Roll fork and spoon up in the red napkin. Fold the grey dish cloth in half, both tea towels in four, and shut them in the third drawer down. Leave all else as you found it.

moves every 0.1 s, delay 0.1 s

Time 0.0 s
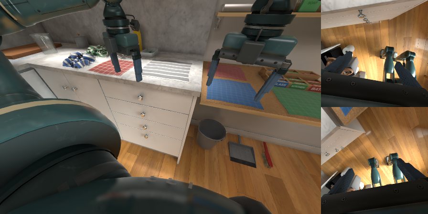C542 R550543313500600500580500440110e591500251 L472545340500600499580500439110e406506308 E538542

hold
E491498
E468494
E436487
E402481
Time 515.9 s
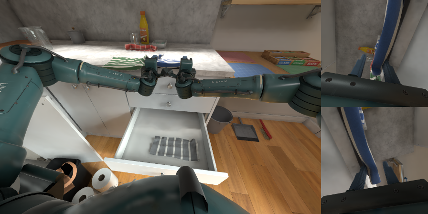C543 R529550387511495599499400495042e585531295 L495550391511495599501600505042e421527315 E512542

R501498505 L500498505497500501500
R501499506498500501500 L501498506
R501499506 L501499505498500500500
R501499505498500500500 L501500505
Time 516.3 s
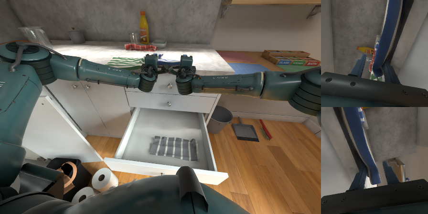C543 R529549389511498599500400497042e585530295 L495549393511498599500600502042e421526314 E512542

R500500505 L501500506499500500500
R500500506499500500500 L501501506499500500500
R501501505499500500500 L501500505498500500500
R501500503499500500500 L500500503
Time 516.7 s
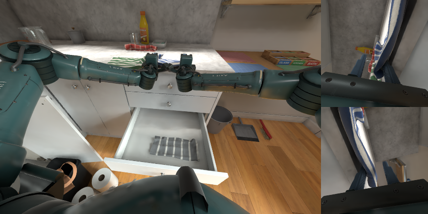C543 R529549391511499599500400499042e584530295 L495549395511500599500600500042e422526315 E512542

hold
hold
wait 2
R500500500500500500494 L500500500500500500494
R500501501 L500501501
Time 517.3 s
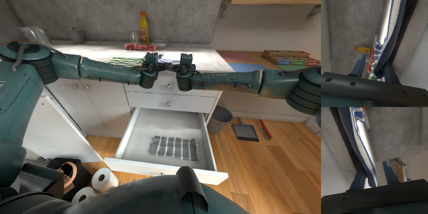C543 R529549392511500599500400500042e584530296 L495549396511501599500600499042e422526315 E512542

R500501501499500500494 L500501501500500501494
R500502502 L501502501499500501500
R500501502499500500494 L501501502499500500494
R500503502498500500500 L500501503499500500500
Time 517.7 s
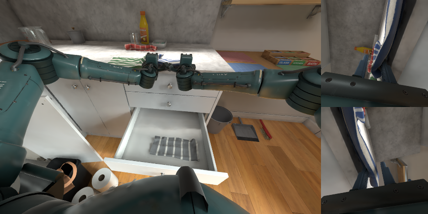C543 R529549392511501599500400501032e584530296 L495550396511501599499600499032e422526315 E512542

R500502502498500501494 L500502502499500500494
R500502501 L500502501
R500501501499500500494 L500501501499500500494
R500501501
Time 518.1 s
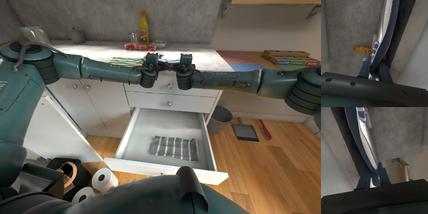C543 R529550393511503599501400503020e584531296 L495550397511502599500600498020e422526315 E512542

R500500501500500500495 L500500501500500500495
hold
R500500500500500500497 L500500500500500500497
hold
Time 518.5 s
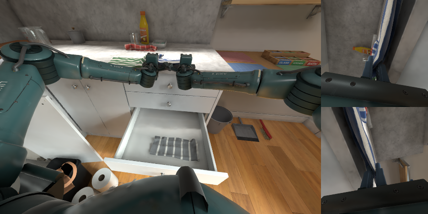C543 R529550393511504599501400504008e583531296 L495551397511503599500600497010e422526315 E512542

hold
hold
R501500500500500500497 L500500500500500500497
L500500500500500500504
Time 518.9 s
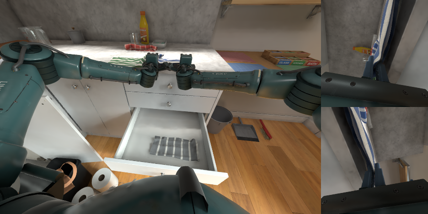C543 R529550393511504599501400504004e583531296 L495550397511503599500600497004e422526315 E512542

L500500500500500500504
R500500500500500500504
hold
hold
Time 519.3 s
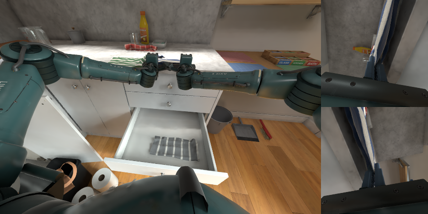C543 R529550393511503599501400503005e584531296 L495550397511503599500600497003e422526315 E512542

hold
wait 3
R500495499498500500500 L500495499498500500500
R499490498495500501500e500487498 L499490498495500501500e497487496
R499486496494500501500e501483497 L499487497494500501500e498484495
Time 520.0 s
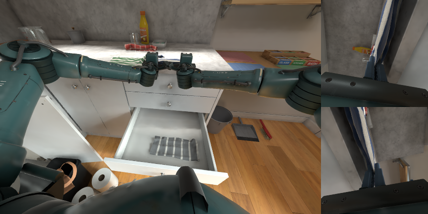C543 R530549393511505599501400505005e584530296 L495549397511505599499600495003e422526315 E512542

R499486496493500501500 L499486497493500501500
R500485496492500501500 L500485496492500501500
R500482495491500501500 L499482495491500501500
R499479493491500501500 L499480493490500501500
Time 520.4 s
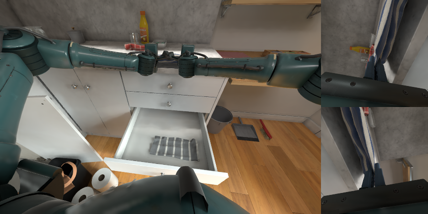C543 R529543391511516598502401516005e584523294 L495543395511516598498599484003e421519313 E512542

R498478493490500501500 L499478492489500501500
R498476491489500502500 L499475491489500501500
R498475490488500502500 L499475491489500501500
R499477489489500501500 L498478490489499501500e502479491
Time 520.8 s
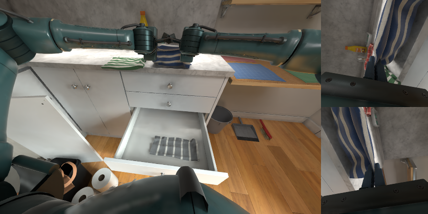C543 R529533388510531594504405531005e584516292 L495533392511531594496595469003e420511309 E512542

R499481489489500501500 L498482488489499502500
R499486487490500501500 L499485486490500501500
R498490485491500501500 L499490485491500501500
R499494484493500501500e502490494 L499494485492500501500
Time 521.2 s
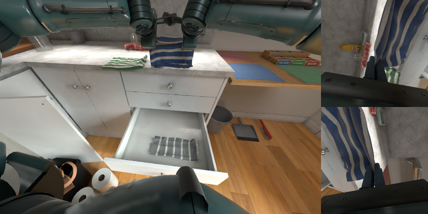C543 R528526383510545589505411545004e584509290 L494526386510545589495589455003e420504306 E512542

R500495483494500501500e504490493 L500496484493500501500
R501497484494500501500 L501497484494500501500
R501498485495500501500 L500498485495500501500
R501499491 L500499491
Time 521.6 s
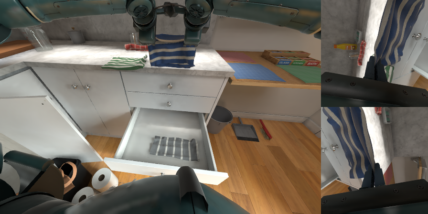C543 R529524376509553584506415553004e585505287 L494524380509553584494585447003e420501304 E512542

R500500497499500500500
L500500500
hold
hold
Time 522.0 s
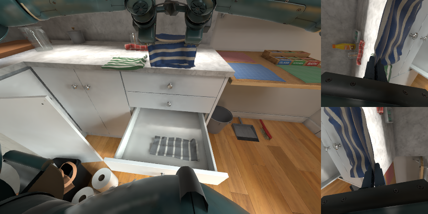C543 R529524374509554583506416554004e586505286 L494524378509555583493584446003e420500303 E512542

hold
hold
hold
hold
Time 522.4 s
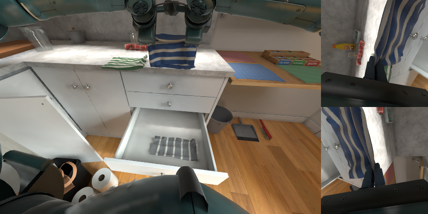C543 R529524374509554583506416554004e586505287 L494524378509555583493584446003e420500303 E512542

hold
hold
hold
hold
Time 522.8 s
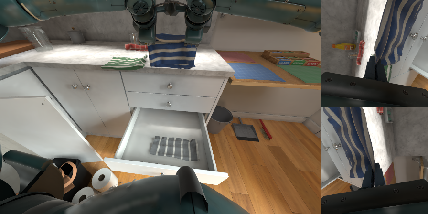C543 R529524374509554583506416554004e586505287 L494524378509555583493584446003e420500303 E512542

hold
hold
hold
hold
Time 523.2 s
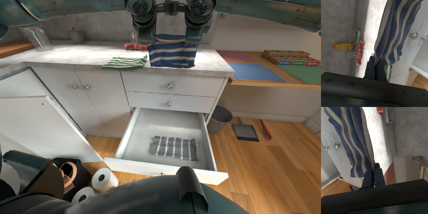C543 R529524374509554583506416554004e586505287 L494524378509555583493584446003e420500303 E512542

hold
hold
hold
hold
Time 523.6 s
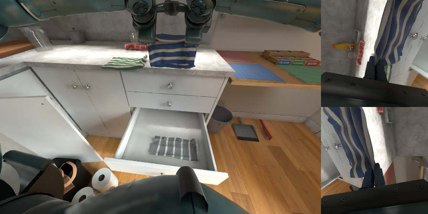C543 R529524374509554583506416554004e586505287 L494524378509555583493584446003e420500303 E512542

hold
R502508495499500500500 L502508495499500500500
R504516489498500501500 L505516490498500500500
R506520487497500501500 L506520488498500500500
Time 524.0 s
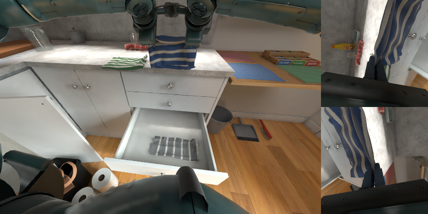C543 R529526373509555583506416555004e587505286 L495526377509555583494583445003e420501303 E512542

R506520488497500500500 L506520488497500500500
R506521489497500500500 L506521489497500500500e503501502
R506521490497500500500 L507522490497500500500e505500502
R507522493497500501500 L508522492497500500500
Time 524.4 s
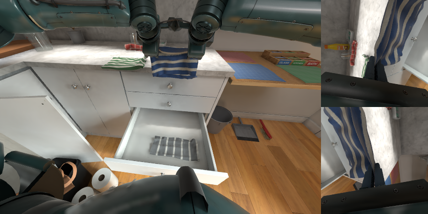C543 R532534368509558581506419558004e592508286 L498534372509558581494581442003e420502304 E512542

R507523495497500501500 L508522495
R508523497 L508523497498500500500
R508523498499500500500e508507499 L509523498
R509524499499500500500e508507498 L509524499
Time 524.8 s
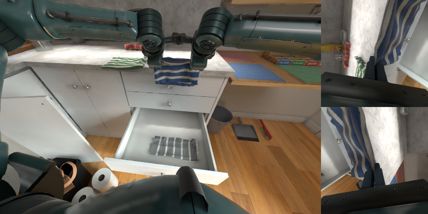C543 R535544366508560579507420560004e596512285 L501544370509561579494580440003e423504307 E512542

R509525499 L509525499
R510526499499500500500 L510526499
R510526499499500500500 L511526500499500500500
R510527499499500500500 L511527500
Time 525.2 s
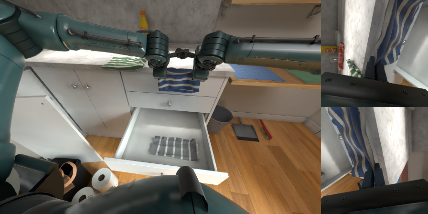C543 R539554366508561579507421561004e600516285 L505555369509561579494579439003e427508310 E512542

R511528500 L510527500499500501500e514508507
R511528500499500500500 L510528500e514508507
R511528499499500500500 L511528499499500500500
R511529499 L511529499
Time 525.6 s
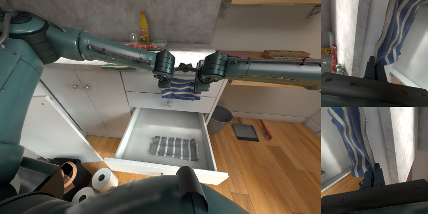C543 R544567366508562578507422562004e603522285 L510567370508562578493579439003e432512314 E512542

R510529500499500500500 L511529500499500500500
R511529500 L511529501
R511529500499500500500e505510498 L510528501
R510529501e505511498 L511528501
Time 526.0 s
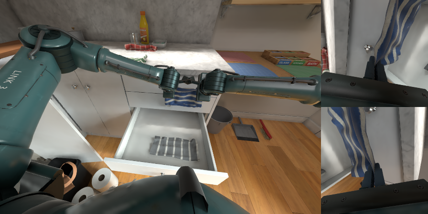C543 R548579365508563577507422563004e607529284 L514579370508563577494578438003e438519317 E512542

R511527502499500500500 L511528501499500500500
R512528502 L511528502e516514504
R512527503 L511527503e517513503
R511528504 L512527504
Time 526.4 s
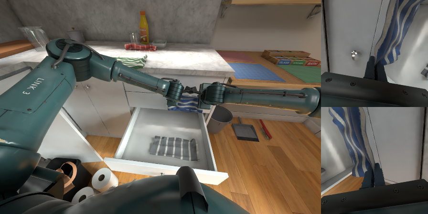C543 R553591366508564577507423563004e608534283 L519591370508563577494577437003e445525319 E512542

R511527504 L511527505
R511526505 L511526505
R511525506499500500500 L510525506
R509525506 L509524506499501500500
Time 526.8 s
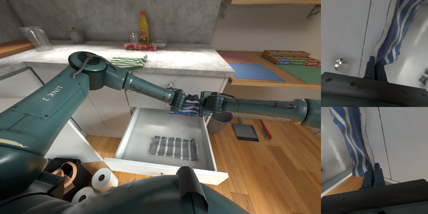C543 R558603369508564577507423563004e609541283 L524602373508563577494577437003e451533321 E512542

R507523506 L508523507
R507522507e497509502 L507522507
R506522507e495509503 L506522507e513513499
R504520508 L504520508
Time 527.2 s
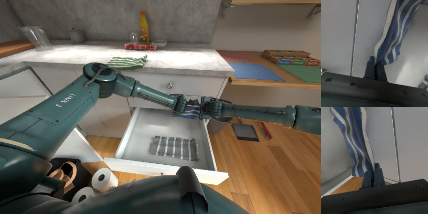C543 R561612372508564576507423564004e609545283 L527612376509564576493577436003e456540321 E512542

R504519509 L504518509500500500500
R504519511 L503520510
R503518512 L504518512
R503518513 L503517514
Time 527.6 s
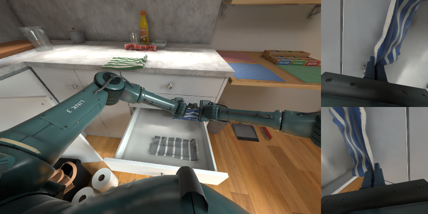C543 R562621376508564576507423564004e606551285 L529621380509564576493577436003e461546320 E512542

R503516513 L502515514
R502510508 L501509509
R500503503
hold
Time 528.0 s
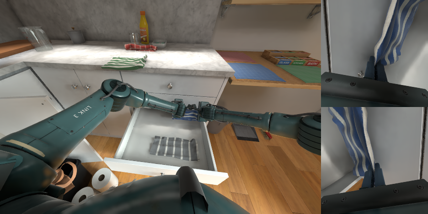C543 R563626380508564576507423564004e601555287 L529626384509564576493577436003e464552318 E512542

hold
L500500500
hold
hold
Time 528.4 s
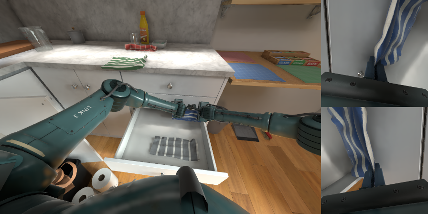C543 R563626380508564576507423564004e601556287 L529626384509564576493577436003e464552318 E512542

hold
hold
hold
hold
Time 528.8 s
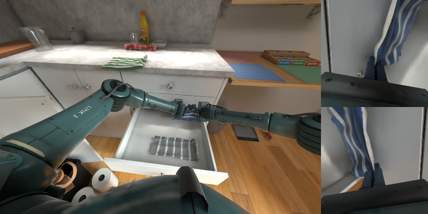C543 R563626380508564576507423564004e601556287 L529626384509564576493577436003e464552318 E512542

hold
hold
hold
hold
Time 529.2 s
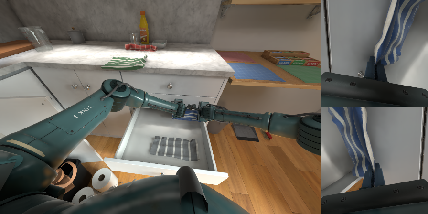C543 R563626380508564576507423564004e601556287 L529626384509564576493577436003e464552318 E512542

hold
R500505501 L499506500
R499511501 L498512500501500500500
R499514501501500500500 L498515500
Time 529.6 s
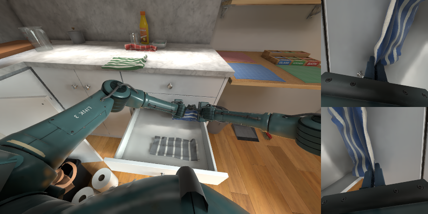C543 R563628380508564576507423564004e601556287 L529627384509564576493577436003e464552318 E512542

R499513501 L499513501502500500500
R499512501502500500500 L499513500
R499512500 L499512500502500500500
R500512498501500500500 L499511498
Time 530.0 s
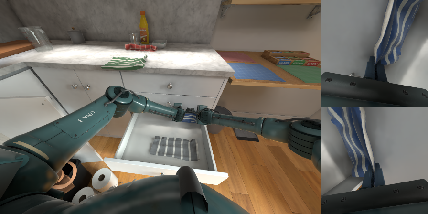C543 R562634381508562578507422562004e599562287 L529634384509562578494579438003e466558317 E512542

R500511496502500500500e499506499 L499511495502500500500
R499510491502500499500 L498511491502500500500
R498510486502500499500 L498511487502500500500
R499509484 L498509485e494510498
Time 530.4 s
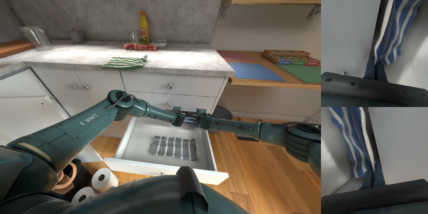C543 R562637378509560579506420560004e599563286 L528638382509560580494580440003e466561316 E512542

R498509485501500500500 L498509485e494510498
R497508485 L498509484e496507499
R498509483 L498508483e497504500
R498508482 L498508482e499504500
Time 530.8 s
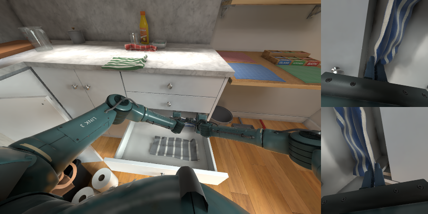C543 R561641371509559580507419559004e601567283 L528642375509559580494581441003e464564316 E512542

R497507483 L498508483
R498508483499500500500 L498509483
R498509482498500500500 L497508483498500500500
R497508482497500500500 L497508482497500500500
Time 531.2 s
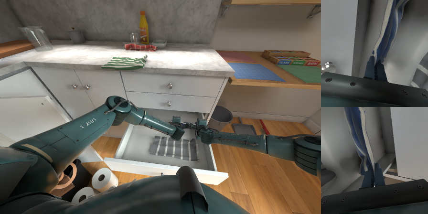C543 R561645363509560580507420560004e605569280 L527645367509560580494580440003e462566315 E512542

R498508483497500501500 L498508482497500501500
R498508483497500501500 L498508483497500501500
R498509483496500500500 L498508484497500500500
R497509484495500500500 L498509485496500500500
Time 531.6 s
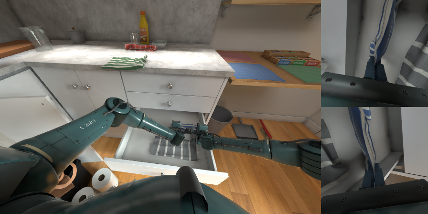C543 R560648356508563577507422563004e606570278 L526648360508563577493578437003e461567315 E512542

R498509485495500501500 L498510485495500501500e501502499
R498509486495500501500 L498510485495500501500e501501499
R498510487495500501500 L499510486495500501500e501502499
R498510487495500501500 L499510487495500501500e500503499
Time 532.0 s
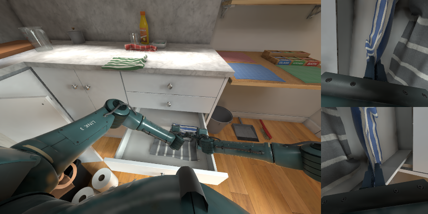C543 R559652350508568573508427568004e607571277 L525652354508568573493573432003e461569315 E512542

R498510488495500501500 L499510488495500500500
R498510490495500500500 L498510490495500500500
R498511491495500500500 L498511491495500501500
R499512491495500501500e498500502 L499511491495500501500
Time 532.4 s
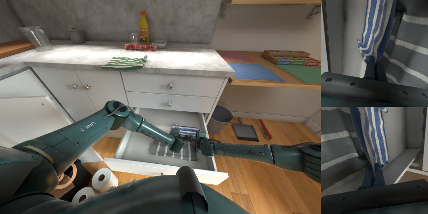C543 R559656345508573568508432573004e607572276 L525656349507573568492568427003e461570314 E512542

R499511492495500501500 L500511492495500500500
R499506495 L500507496497500500500
R500502498
L500500499
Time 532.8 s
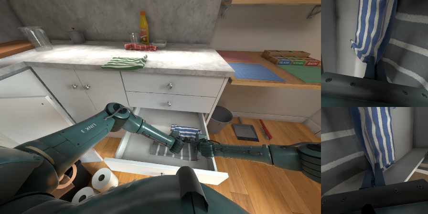C543 R558660342507577564508436576004e607572277 L525660346507576564492564424003e461572313 E512542

hold
hold
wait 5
R500499500500500500524 L500499501500500500525
L500498501
